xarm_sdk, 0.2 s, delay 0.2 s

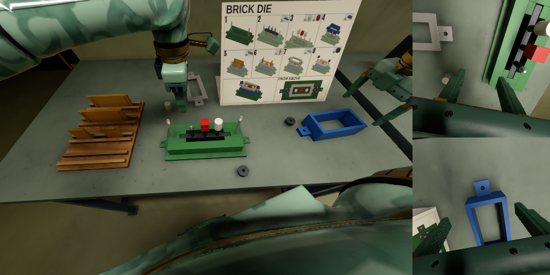R 301 -583 85, -1 -1 -100, -99 16 1, 110. L 488 -66 117, -1 0 -100, -96 29 1, 55. Base. Camera 181 -24 396, 50 -18 -85, -35 -94 0
right.set_servo_cartesian([301.4, -583.1, 85.2, 179.5, -0.5, -99.4])
right.set_gripper_position(850)
left.set_servo_cartesian([487.9, -65.7, 117.1, 179.7, -0.2, -107.0])
left.set_gripper_position(422)
base.move(0.0, 0.0, 0.0)

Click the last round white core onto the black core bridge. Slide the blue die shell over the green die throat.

right.set_servo_cartesian([301.2, -583.3, 85.1, 179.5, -0.5, -99.4])
left.set_servo_cartesian([570.1, -34.5, 67.7, 180.0, -0.2, -107.0])
